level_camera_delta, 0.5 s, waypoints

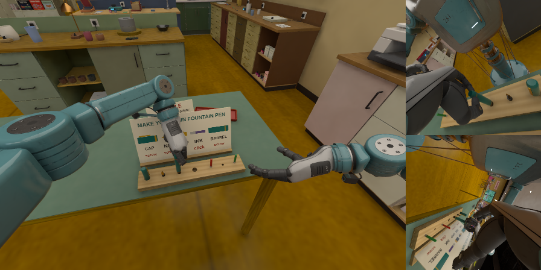R 178 360 287, -55 44 71, -79 0 -61, 96, tips 15 -12 123, 21 104 125, 4 106 126. L -80 428 343, 0 100 1, -55 -1 84, 4, tips 18 -33 106, 18 -60 107, 6 -45 62. Base. Head -6 43. Camera 520, 0 68 73, 100 0 0

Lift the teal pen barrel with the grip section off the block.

R496500501501500501499t500505501i500498500m500498500 L500499500499499500496t500498500i501505497m500500500
